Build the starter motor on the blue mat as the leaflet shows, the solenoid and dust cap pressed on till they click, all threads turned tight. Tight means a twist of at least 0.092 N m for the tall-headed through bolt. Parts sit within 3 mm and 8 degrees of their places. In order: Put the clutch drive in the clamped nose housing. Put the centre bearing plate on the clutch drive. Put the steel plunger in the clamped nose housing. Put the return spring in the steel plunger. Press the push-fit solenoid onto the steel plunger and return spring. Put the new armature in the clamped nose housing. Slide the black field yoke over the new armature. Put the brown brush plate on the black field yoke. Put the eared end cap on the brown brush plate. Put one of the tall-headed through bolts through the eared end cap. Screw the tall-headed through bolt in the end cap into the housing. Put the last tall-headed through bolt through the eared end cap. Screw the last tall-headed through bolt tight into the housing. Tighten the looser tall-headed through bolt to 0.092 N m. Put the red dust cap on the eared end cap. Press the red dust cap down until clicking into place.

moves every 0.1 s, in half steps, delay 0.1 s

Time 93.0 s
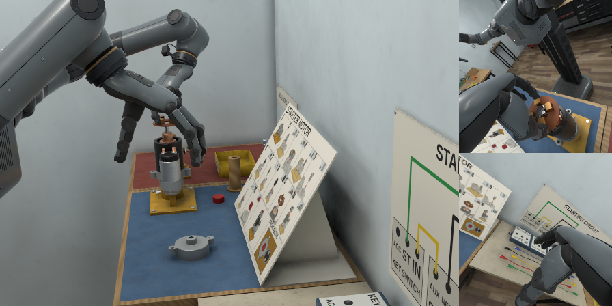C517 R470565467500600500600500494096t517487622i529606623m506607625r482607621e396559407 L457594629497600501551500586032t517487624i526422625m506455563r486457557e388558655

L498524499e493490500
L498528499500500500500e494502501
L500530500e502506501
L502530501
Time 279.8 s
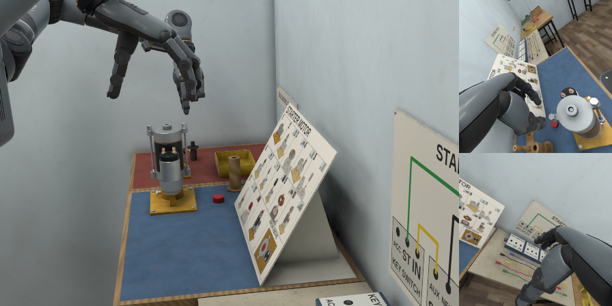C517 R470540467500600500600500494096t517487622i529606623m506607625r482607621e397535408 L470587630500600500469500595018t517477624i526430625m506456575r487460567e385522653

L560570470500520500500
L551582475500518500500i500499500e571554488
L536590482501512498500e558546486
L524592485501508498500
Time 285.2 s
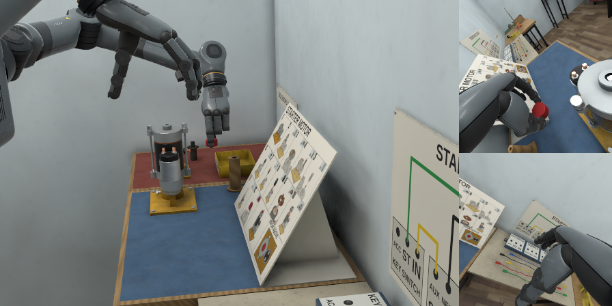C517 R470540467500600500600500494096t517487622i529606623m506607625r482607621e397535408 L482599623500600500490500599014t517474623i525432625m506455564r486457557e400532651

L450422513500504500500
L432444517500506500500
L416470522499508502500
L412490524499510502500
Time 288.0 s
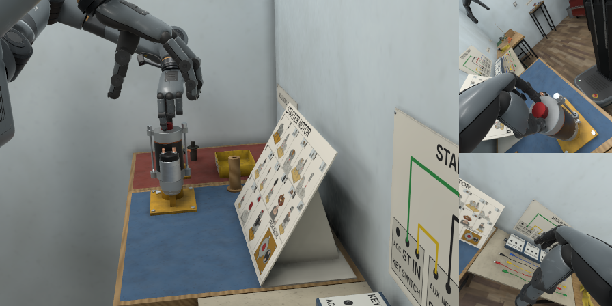C517 R470540467500600500600500494096t517487622i529606623m506607625r482607621e397535408 L455596630498600499499501600017t516476623i526430625m506455563r486457556e379518653

Lt500502500m500501503r500501503
Lm500501507r500501505
Lt501502500m500501508r500501505
L500498500m500500506r500501506
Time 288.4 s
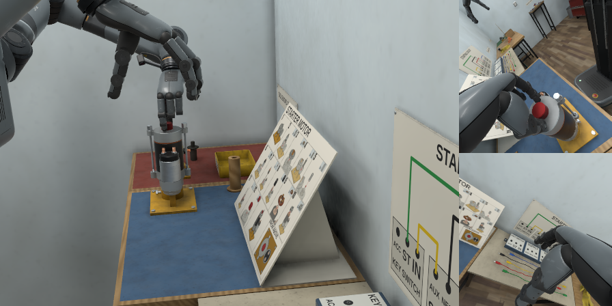C517 R470540467500600500600500494096t517487622i529606623m506607625r482607621e397535408 L455596630498600499499501600019t516478623i526429625m506457570r487458561e379518653

L500490500m500500505r500501505
L500480500r500501504
L500476500
L498478499r500500501
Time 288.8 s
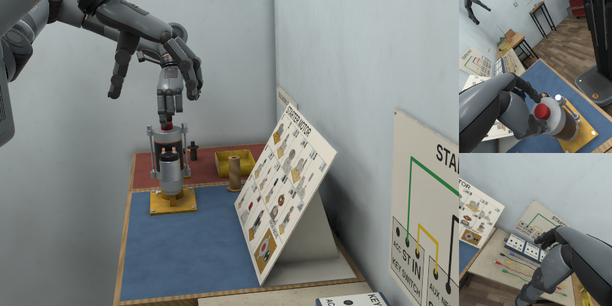C517 R470540467500600500600500494096t517487622i529606623m506607625r482607621e397535408 L455593630498600499499501600020t517479623i526429625m506457574r487460566e378517652

L498488499r500500501
hold
L502500501
hold
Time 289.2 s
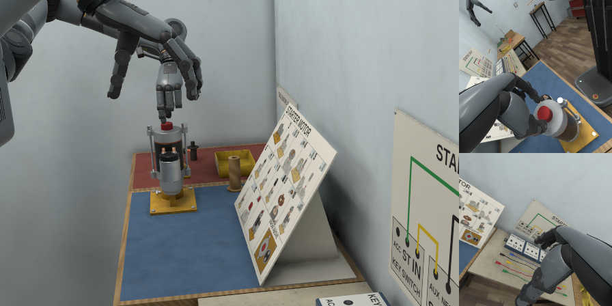C517 R470540467500600500600500494096t517487622i529606623m506607625r482607621e397535408 L455591630498600499499501600020t517479623i526429625m506457574r487460567e378517652

Lt500498500i500502500
L498500496t500496500i500505500
L498500493t500496500
L499500492t500496500i500505500
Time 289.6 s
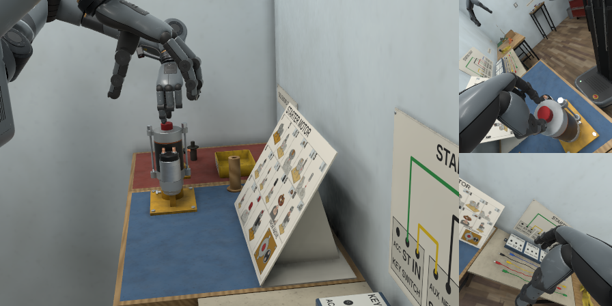C517 R470540467500600500600500494096t517487622i529606623m506607625r482607621e397535408 L455591629498600499499501600015t517476623i525432625m506457574r487460567e378517652

L499500492t500497500i500505500
L499502492t500497500i500505500
L499502492t500497500i500505500
Lt500497500i500505500
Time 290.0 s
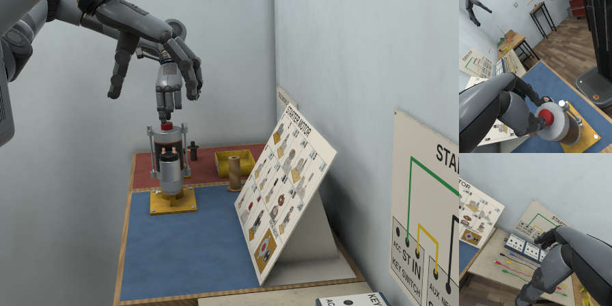C517 R470540467500600500600500494096t517487622i529606623m506607625r482607621e397535408 L454592627498600499499501600009t517473623i525438625m506457574r487460567e378517652

L500502497t500496500i500505500
L500504497i500505500
L498506499t500496500i500505500
L500508500t499496500i499505500
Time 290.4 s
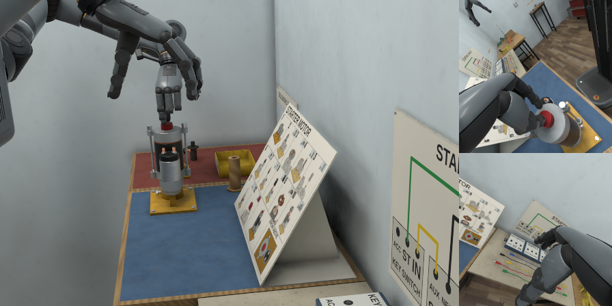C517 R470540467500600500600500494096t517487622i529606623m506607625r482607621e397535408 L454592627498600499499501600002t517469623i524444625m506457574r487460567e378517652

L500510500t499496500i499506500
L500514500t500496500
L500520500t500495500
L500526500t500494500
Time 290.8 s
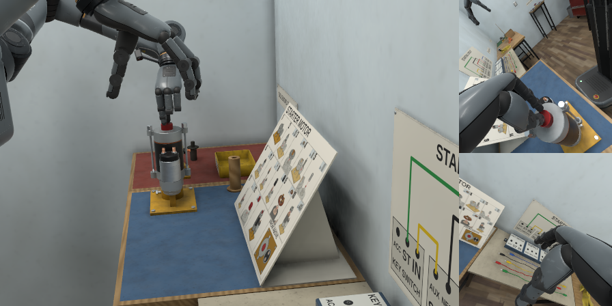C517 R470540467500600500600500494096t517487622i529606623m506607625r482607621e397535408 L454593627499600500498500600000t517467624i524449625m506457574r487460567e378517652

L500530500t500494500
L501532498t500493500
L501532498t500492499
R508502503 Lt501492498i500504499r500500499
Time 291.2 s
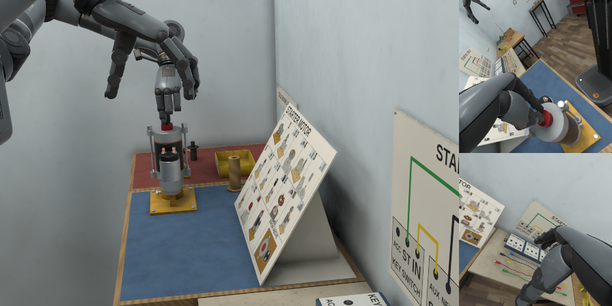C517 R469540467500600500600500494096t517487622i529606623m506607625r482607621e397535408 L454593627499600501498499600000t516465625i524450625m506457574r487460567e378517652

Lt501487496i499509497m500500498r500500497
L502532497t502485495i499510496m500500497
L502518497t502490497i500503499
L501498496t501509500i502482503m500500501r500500501
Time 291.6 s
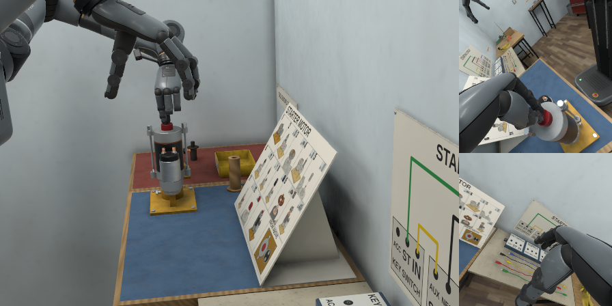C517 R469540467500600500600500494096t517487622i529606623m506607625r482607621e396535407 L454593628499600501498499600000t516464624i523453624m506457572r487460564e378517652

L495466494t501527500i503466503m500500503r500500502
L484432495t500534500i503465501r500500503e469482495
L468420496t500526499i503472498
L458424496498500499500r500500501
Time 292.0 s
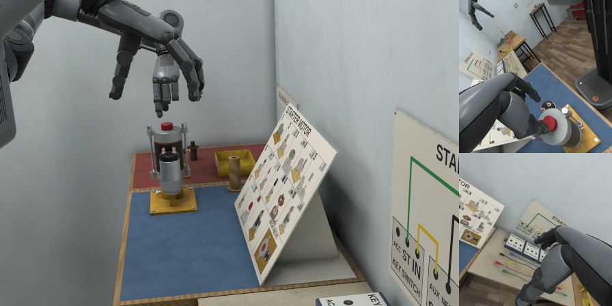C517 R470540467500600500600500493096t517487622i529606623m506607625r482607621e396535407 L451581626499600500499500600039t517492624i527418626m506457575r487460567e372513651

R499498502 L460442497
L474462498i500498500
L488480499
hold
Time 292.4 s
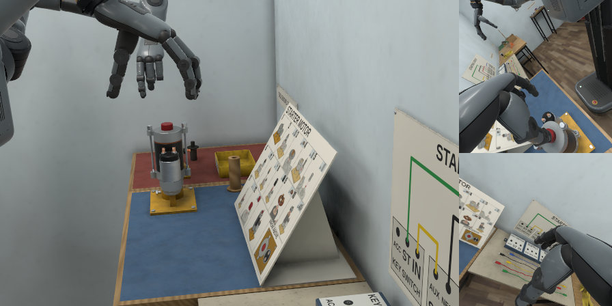C517 R470540467500600500600500494096t517487622i529606623m506607625r482607621e397535408 L445572626499600499498501600047t517497623i527411625m506457575r487460567e364509648

hold
hold
hold
hold
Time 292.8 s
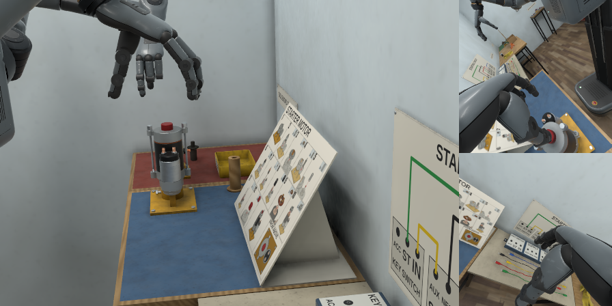C517 R470540467500600500600500494096t517487622i529606623m506607625r482607621e397535408 L444572626499600499498501600047t517497623i527411625m506457575r487460567e365509648

hold
L500502500
R498500499
hold
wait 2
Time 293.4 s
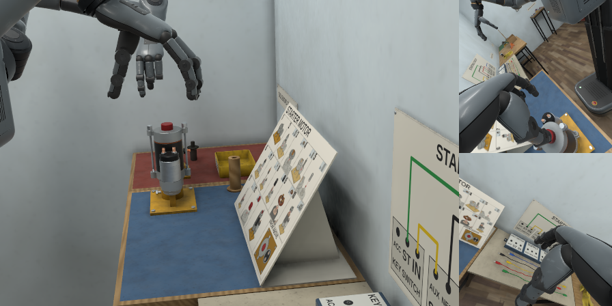C517 R470540467500600500600500494096t517487622i529606623m506607625r482607621e397535408 L444572626499600499498501600047t517497623i527411625m506457575r487460567e365509649

hold
hold
hold
hold
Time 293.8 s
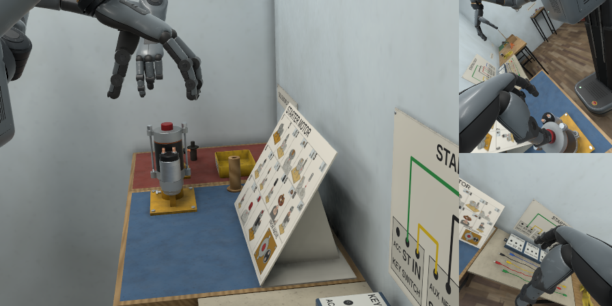C517 R470540467500600500600500494096t517487622i529606623m506607625r482607621e397535408 L445572626498600499498501600047t517497623i527411625m506457575r487460567e365509649

hold
hold
hold
hold
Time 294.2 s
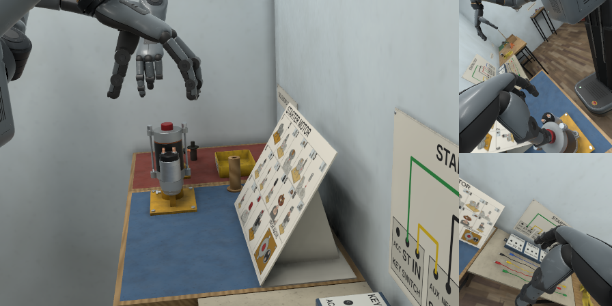C517 R470540467500600500600500494096t517487622i529606623m506607625r482607621e397535408 L444572626499600499498501600047t517497623i527411625m506457575r487460567e365509649

done
